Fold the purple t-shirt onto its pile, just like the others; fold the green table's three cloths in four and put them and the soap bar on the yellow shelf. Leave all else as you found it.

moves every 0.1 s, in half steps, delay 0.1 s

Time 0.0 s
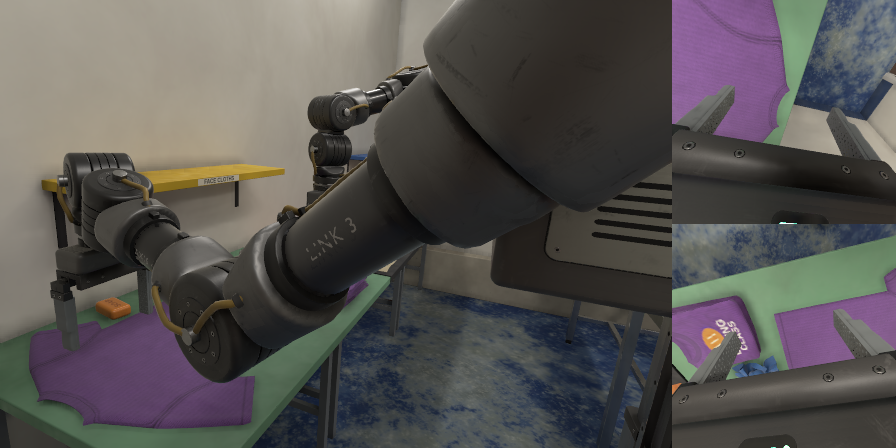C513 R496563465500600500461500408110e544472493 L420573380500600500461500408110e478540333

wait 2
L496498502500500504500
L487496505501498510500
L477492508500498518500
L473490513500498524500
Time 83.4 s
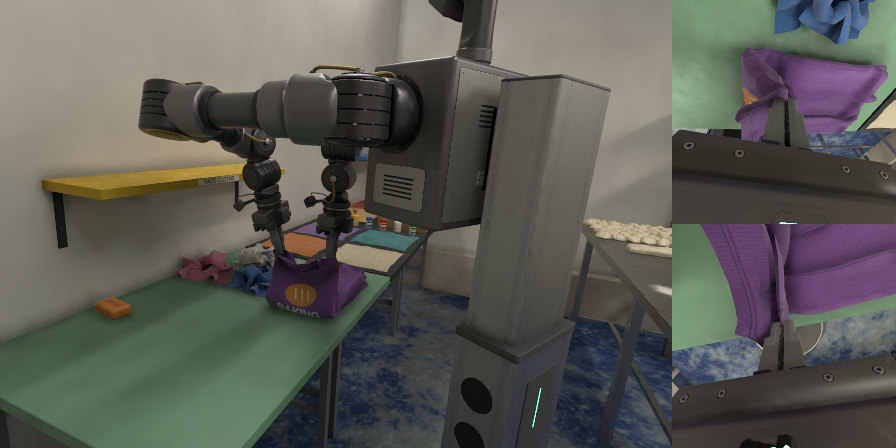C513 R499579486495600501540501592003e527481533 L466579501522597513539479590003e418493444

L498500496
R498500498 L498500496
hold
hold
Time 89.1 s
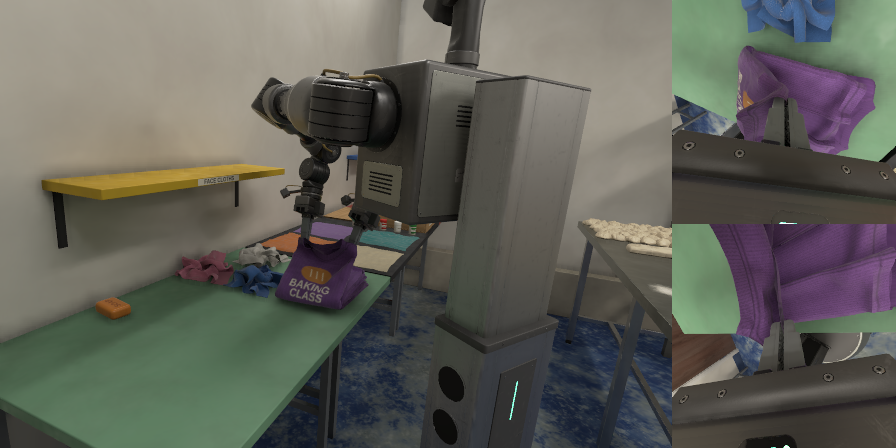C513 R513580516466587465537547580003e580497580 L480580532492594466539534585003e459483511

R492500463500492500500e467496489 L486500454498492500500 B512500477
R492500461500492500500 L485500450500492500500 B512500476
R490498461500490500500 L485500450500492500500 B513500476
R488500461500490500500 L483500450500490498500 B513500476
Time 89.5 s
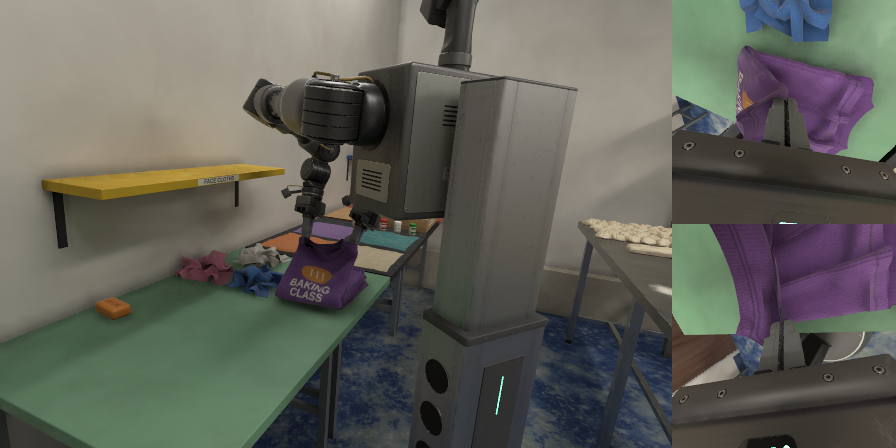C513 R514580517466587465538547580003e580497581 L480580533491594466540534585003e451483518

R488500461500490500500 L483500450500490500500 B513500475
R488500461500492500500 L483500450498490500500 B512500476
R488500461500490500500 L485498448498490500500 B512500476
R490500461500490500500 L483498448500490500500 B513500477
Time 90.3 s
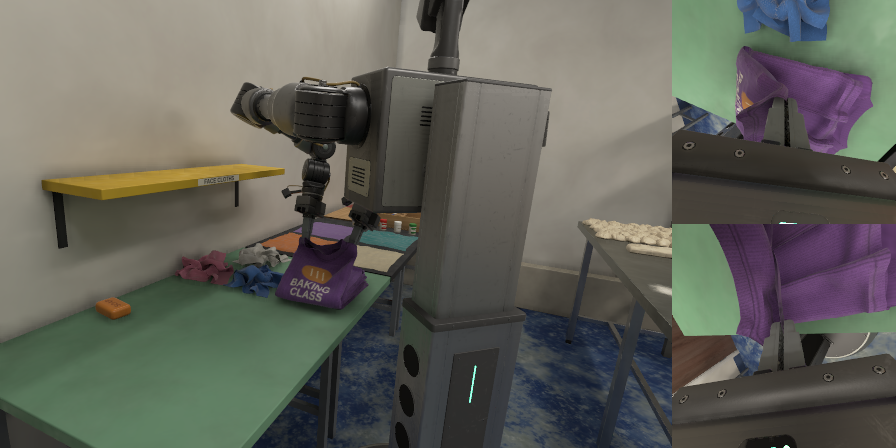C513 R513581517466587465538547580003e579499582 L480580533491594466541534584003e440484534

R487498467500490500500 L484498458500492500500 B510500481
R489502467500492500500 L484500458500492500500 B509500483
R489500473500492500500 L485500464500492500500 B508500484
R490500475500494500500 L487500465498494500500 B508500486
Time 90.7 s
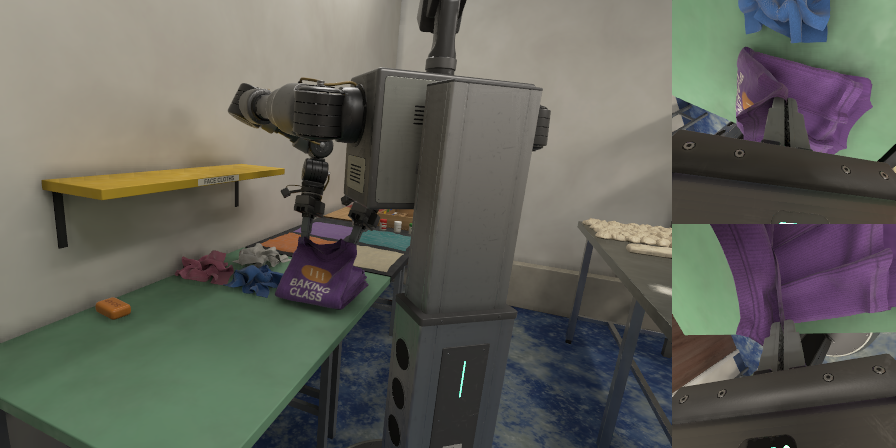C513 R513580517466587465538547580003e579500582 L480580533492594466540534585003e436484541

R492498475500494500500 L489500469498494500500 B507500487
R494498479500494500500 L489500473500494500500 B506500489
R494500481500494500500 L488500477500494500500 B505500491
R493500485500496500500 L490498479500496500500 B504500493
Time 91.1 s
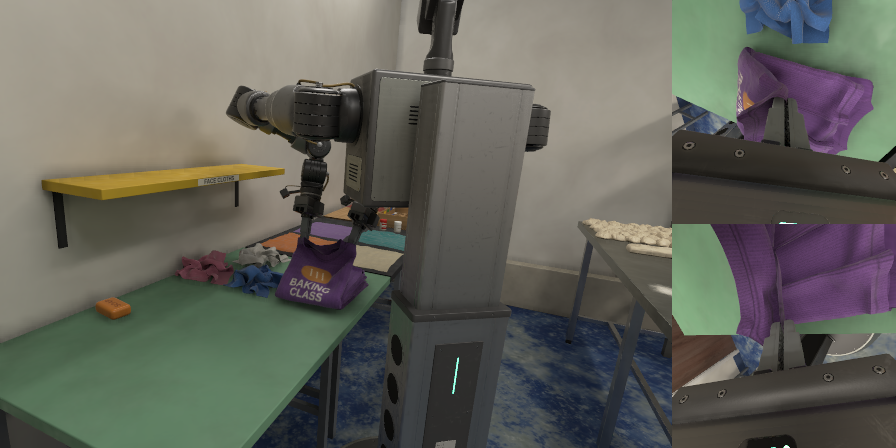C513 R513580517466587465538547580003e578500582 L479580533492594466540534585003e434485545

R493500489500496500500 L492500483500496500500 B503500495
R495500491 L493500487 B502500497
R497500494500498500500 L495500491500498500500
R496500496500498500500 L497498494500498500500
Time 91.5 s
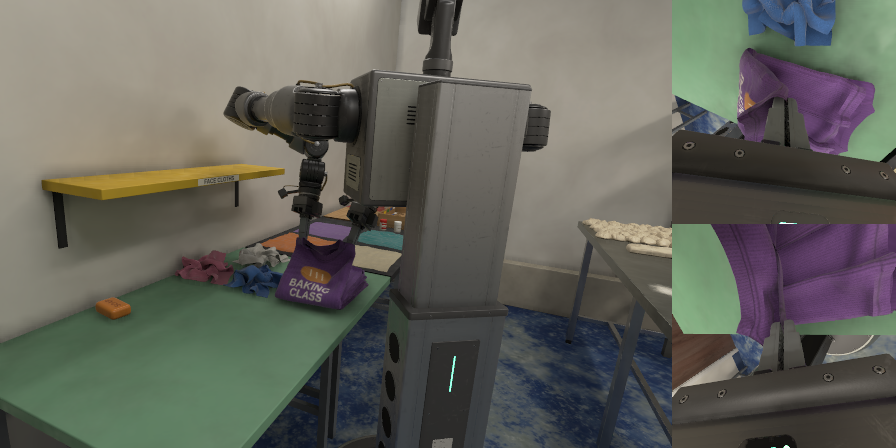C513 R512580516467587464537547580003e577500582 L478580532493594466539534586003e432486547

L497498494
hold
hold
hold
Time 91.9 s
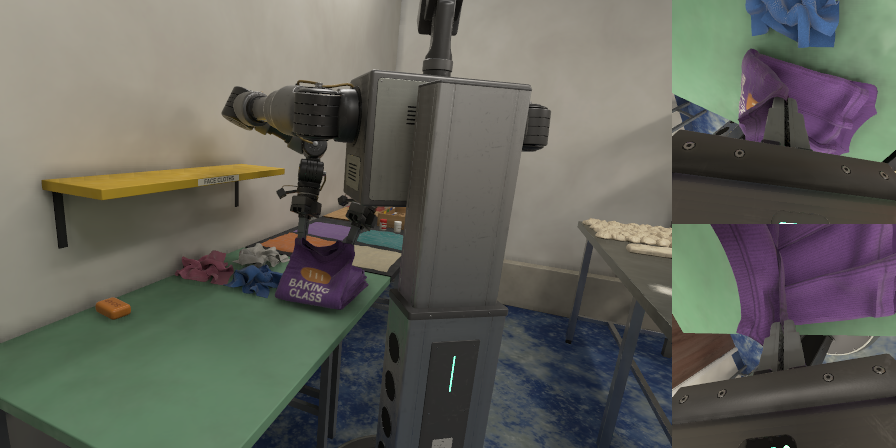C513 R511580516467587464536547581003e576500582 L477580531493594466538534586003e431485546

R505504509496500502500 L505504509496500502500
R508510519494500503500 L508510519489500505500e530496525
R511514531489500505500 L511516529483500508500e553494537
R514516538487498507500 L515518536481498508500e561498538
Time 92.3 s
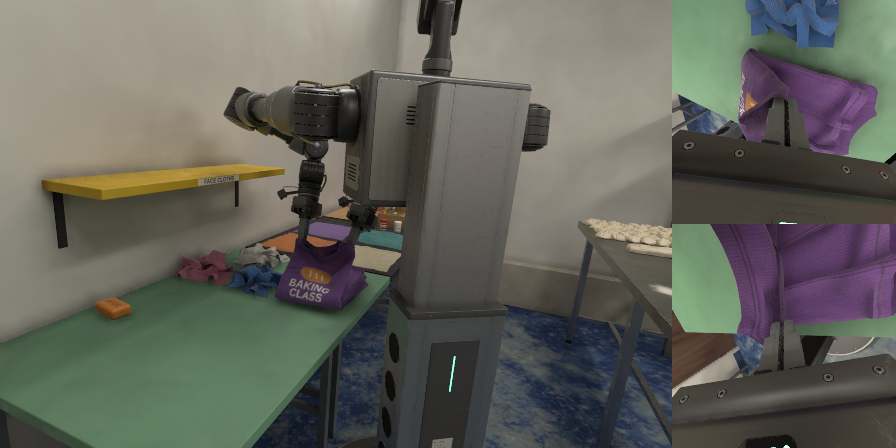C513 R512581517466586462535549580003e580502583 L478581532492592463538537585003e433486548

R516520538485498507500 L514520538479498510500e565512538
R515522536485498507500 L513522535479498510500
R513524533483498508500 L513524531477500510500
R513522533483500508500 L513522531477500510500e585522534
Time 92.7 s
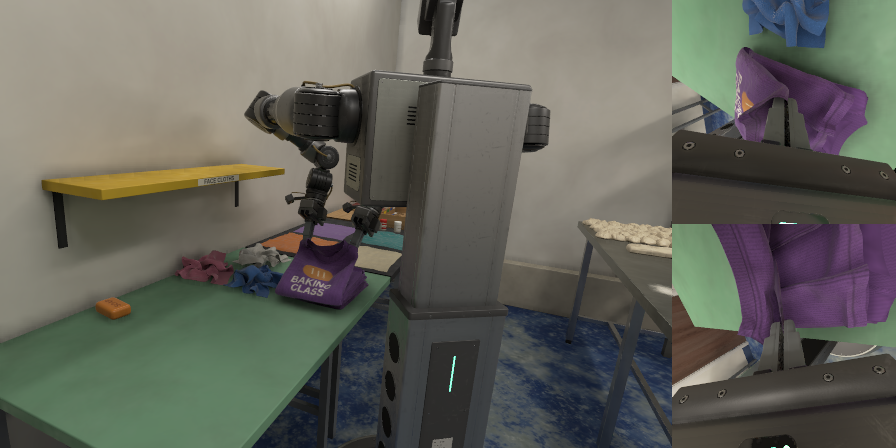C513 R515586525463580453532558575003e592508586 L481586540486585449533552578003e447488556

R513526531483500508500 L513526531477500510500e597518532
R513528531481500508500 L513528531479500510500
R511532527479500508500 L513532529481500510500
R509530527479500508500 L509530527481500510500
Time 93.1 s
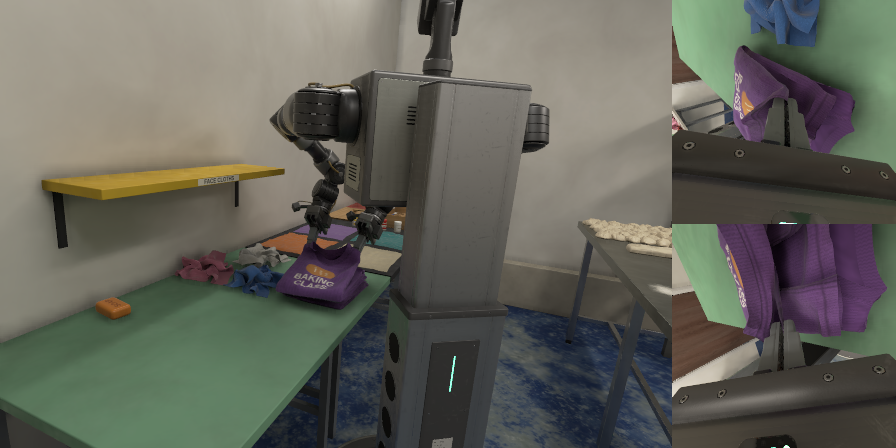C513 R518591532459571443528569567003e601515586 L483591547481574436529567568003e466493562

R506526519483500508500 L506528521483500508500
R505520513487500507500 L507520515489500505500
R503512506 L505510507
hold
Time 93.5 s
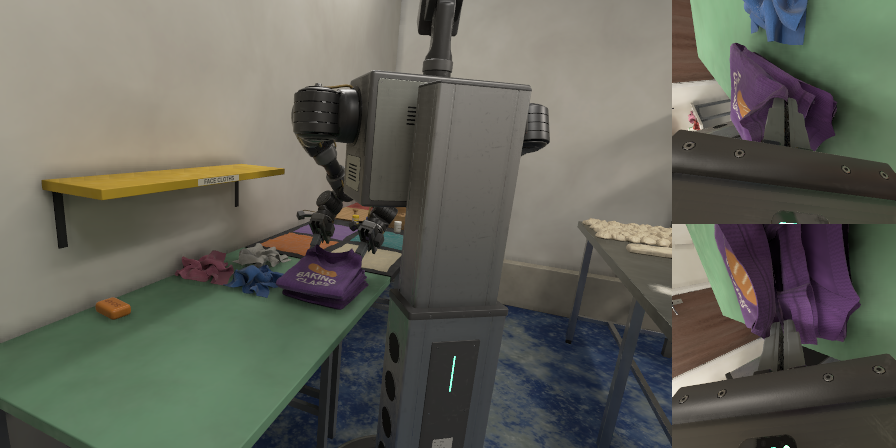C513 R519596536455561435524578557003e606522584 L485596551477565427525576560003e484503564

hold
hold
hold
hold
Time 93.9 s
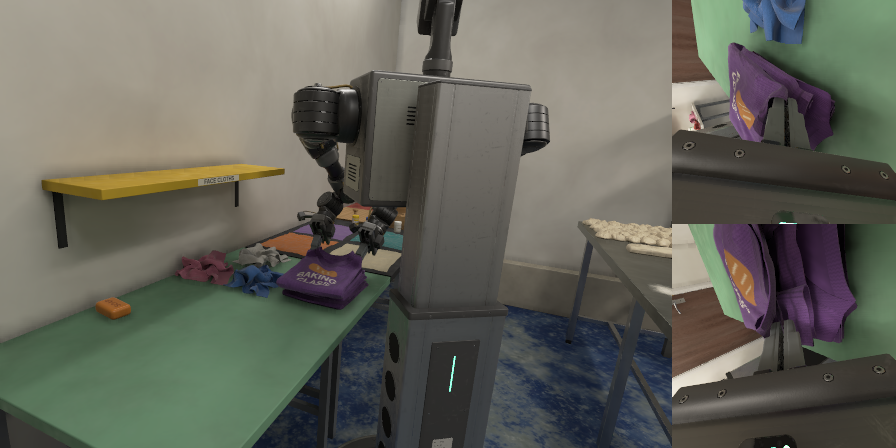C513 R519597536455561434524579557003e606522584 L485597551477565427525576560003e485504564

L500500500
L500500500498500500500
hold
L500500500
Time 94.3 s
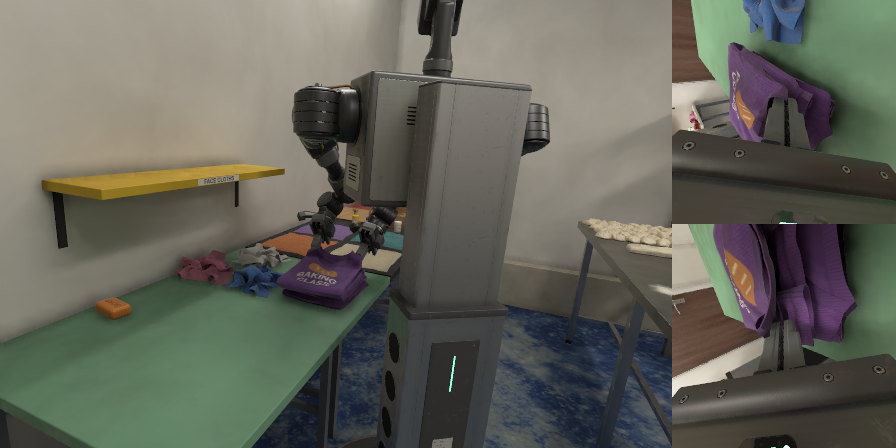C513 R519597536455561434524579557003e606522584 L485597551477564427525576559003e485504564

hold
hold
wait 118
R502500504 L502500504502500500500
R503502508 L505502509
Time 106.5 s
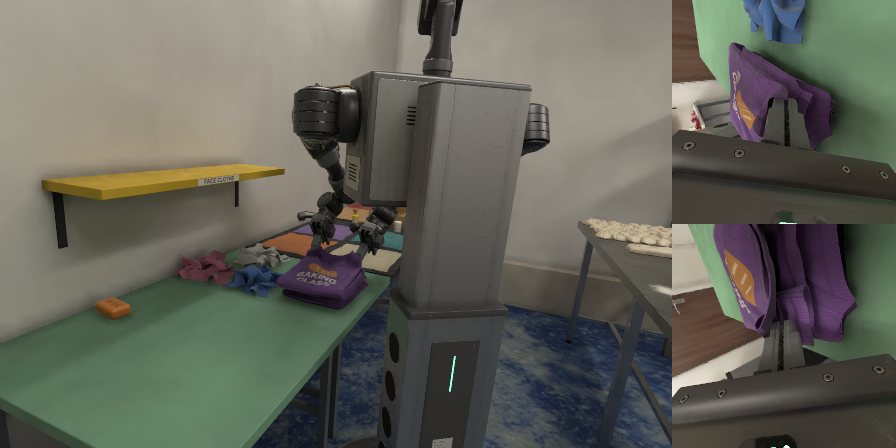C513 R519597536455561434524579557003e606522584 L485597551477564427525577559003e485504564

R507504515 L507504515504500498500
R508504517 L508504517
R509502515 L507502515504500498500
R507502509 L507502511
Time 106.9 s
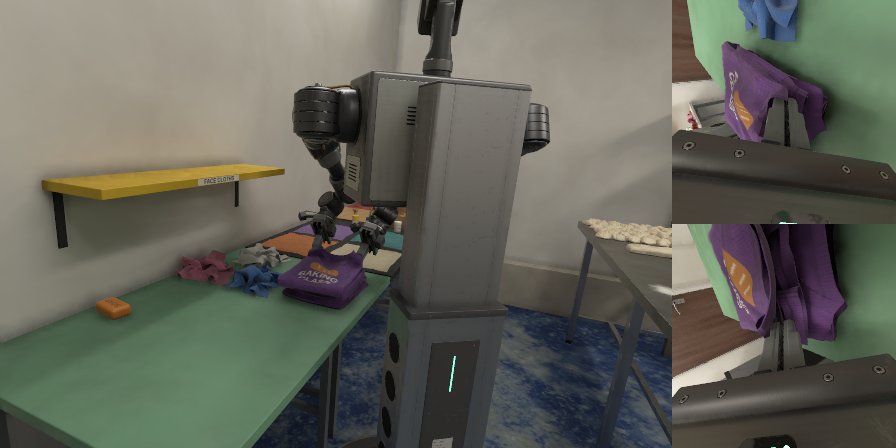C513 R520598539455561434524579557003e607522585 L486597554477566428526575561003e487505564

R504502504
hold
hold
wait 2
R500500500 L500500500
